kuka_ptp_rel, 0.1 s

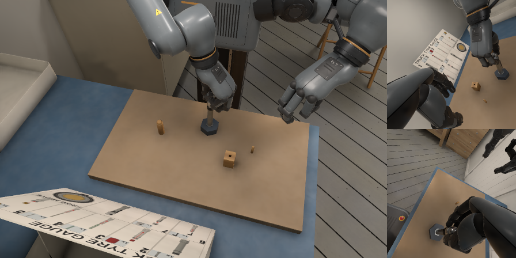R joints 149 40 -132 117 -21 32 153, 357 62 155, -9 -31 -95, 26 91 -33, 14, tips 16 32 124, 25 62 124, 6 64 124, -14 42 56. L joints -12 81 43 140 106 -77 4, 406 266 236, 4 -3 -100, -74 68 -5, 44, tips 17 -16 124, 26 -77 125, 6 -77 125, -13 -40 67. Torso joints 568. Camera 851 171 726, -55 -18 -81, -28 96 -3

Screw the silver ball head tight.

R: PTP_REL {A1 -0.42, A2 0.30, A3 0.27, A4 -0.06, A5 -0.27, A6 0.22, A7 -0.91}
R: GRIP(0.4)
R: SET_thumb({thumb_x -0.5, thumb_y -7.2, thumb_z 2.5})
R: SET_index({index_x 1.0, index_y 3.5, index_z 1.0})
R: SET_middle({middle_x 0.0, middle_y 3.9, middle_z 1.4})
L: GRIP(44.6)
